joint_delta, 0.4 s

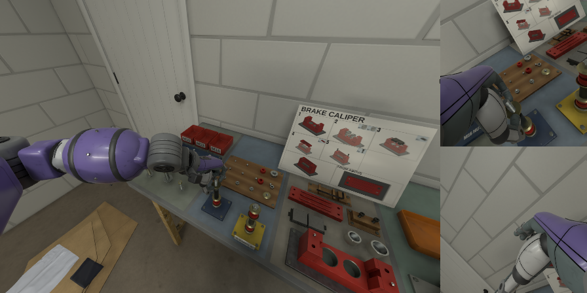R joints 38 50 21 129 -102 52 -103, 459 -226 468, 37 92 -9, 91 -35 21, 96, tips 15 -12 123, 21 106 124, 4 106 125, -13 107 122. L joints 83 67 -78 133 50 -56 57, 411 135 125, -5 -18 -98, -94 33 -1, 14, tips 17 -26 107, 17 -66 108, 6 -44 67, -10 -42 60. Torso joints 481. Base. Camera 141 28 523, 73 26 -63, 33 -94 0

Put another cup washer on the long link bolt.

L473500493484481533500501t500501500i500499500m500500499r500500500 B500500500
